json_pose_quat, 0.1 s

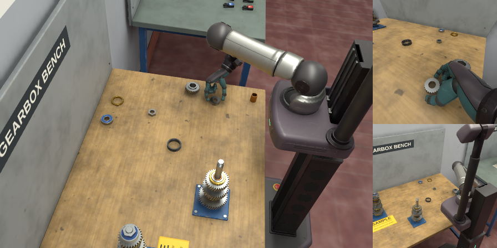R 347 -246 20, -15 56 -82, 97 26 0, 37, tips 16 10 124, 15 80 125, 6 43 74, -10 40 66, -21 39 59. Base. Camera 389 967 1236, 4 -65 -76, -99 -14 6
{"arm": {"position": [0.347, -0.246, 0.020], "rotation": [0.241, -0.581, -0.755, -0.185], "gripper": 0.037, "thumb": [0.016, 0.010, 0.124], "index": [0.015, 0.080, 0.125], "middle": [0.006, 0.043, 0.074], "ring": [-0.010, 0.040, 0.066], "little": [-0.021, 0.039, 0.059]}, "base": [0.000, 0.000, 0.000]}

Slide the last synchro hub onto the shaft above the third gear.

{"arm": {"position": [0.346, -0.244, 0.015], "rotation": [0.241, -0.582, -0.755, -0.185], "gripper": 0.031, "thumb": [0.016, 0.014, 0.124], "index": [0.015, 0.075, 0.125], "middle": [0.006, 0.044, 0.074]}}
